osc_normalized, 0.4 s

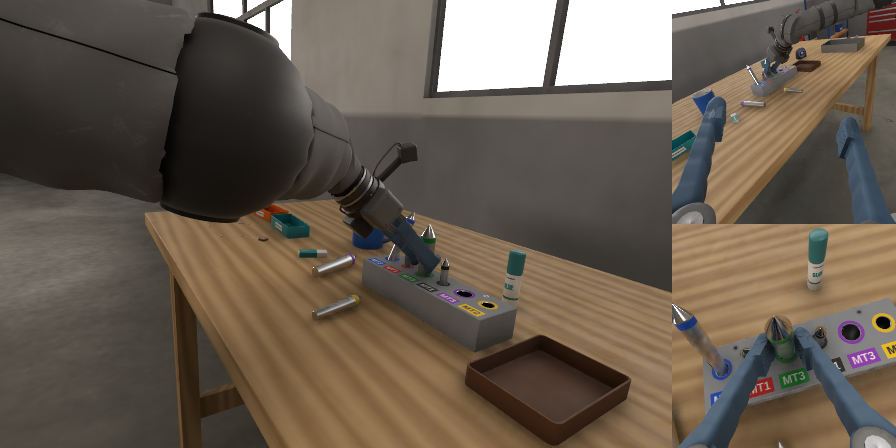R 792 -87 79, 74 -14 -66, -18 -98 1, 22. L 352 331 202, 62 -77 -13, -75 -55 -37, 124. Camera 325 -519 286, 54 80 -25, 83 -55 5

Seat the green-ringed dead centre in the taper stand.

[0.000, 0.001, -0.012, 0.000, 0.000, 0.000, 0.47, 0.000, 0.001, 0.000, 0.000, 0.000, 0.000, -1.00]
